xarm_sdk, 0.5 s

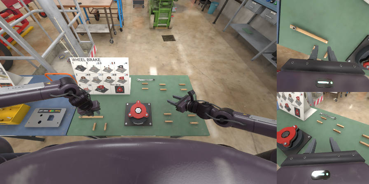R 433 -226 137, 64 50 -59, 61 -79 0, 46. L 347 284 94, 0 -1 -100, 34 -94 0, 31. Base. Head 0 57. Camera 124 0 707, 54 0 -84, 0 -100 0
right.set_servo_cartesian([432.8, -226.1, 137.0, -179.8, -53.9, 37.7])
right.set_gripper_position(356)
left.set_servo_cartesian([346.8, 284.2, 93.7, 179.7, 0.2, 19.6])
left.set_gripper_position(236)
base.move(0.0, 0.0, 0.0)
head.move(-0.1, 57.2)

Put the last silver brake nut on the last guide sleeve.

right.set_servo_cartesian([433.1, -226.3, 137.0, -179.8, -53.9, 37.7])
left.set_servo_cartesian([348.6, 385.7, 80.3, 180.0, 0.1, 78.2])
base.move(-0.2, 0.1, 0.0)
